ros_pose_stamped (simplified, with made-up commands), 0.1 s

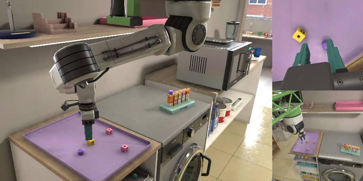R 647 166 83, 0 0 -100, -84 55 0, 36. Base. Camera -83 704 624, 62 -70 -35, -74 -67 3
pose: {position: {x: 0.6475, y: 0.1662, z: 0.0832}, orientation: {x: 0.476, y: -0.880, z: 0.001, w: 0.002}}
gripper: {position: 0.0356}
base: {forward: 0.0000, left: 0.0000, turn_left: 0.000}

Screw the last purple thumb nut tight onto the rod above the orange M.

pose: {position: {x: 0.6485, y: 0.1993, z: 0.0777}, orientation: {x: 0.524, y: -0.852, z: 0.001, w: 0.002}}
base: {forward: 0.0000, left: 0.0001, turn_left: 0.000}
